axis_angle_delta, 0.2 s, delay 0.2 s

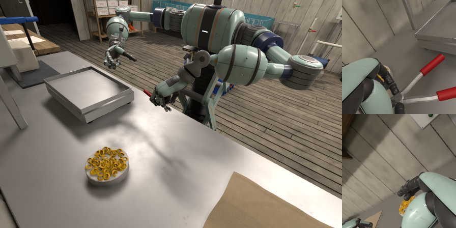R 541 -133 238, 3 98 -20, 100 -3 0, 92, tips 15 -7 124, 24 100 125, 6 100 125, -10 40 66. L 566 119 151, -5 -13 -99, -89 45 -1, 7, tips 17 -31 107, 18 -61 107, 6 -45 63, -10 -43 56. Camera 986 468 532, -64 -47 -61, -64 77 8

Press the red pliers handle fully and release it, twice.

right position: -0.1 2.5 -1.3; rotation: -0.09 0.04 1.00 0.6; thumb: 0.0 0.0 0.0; index: 0.0 0.0 0.0; middle: 0.0 0.0 0.0; ring: -0.1 0.0 0.0
left position: -0.2 1.1 0.7; rotation: -0.05 0.05 1.00 6.1; gripper: 0.0; thumb: 0.1 -1.0 -0.5; index: 0.2 1.1 -0.6; middle: 0.0 0.0 0.0; ring: 0.0 0.0 0.0
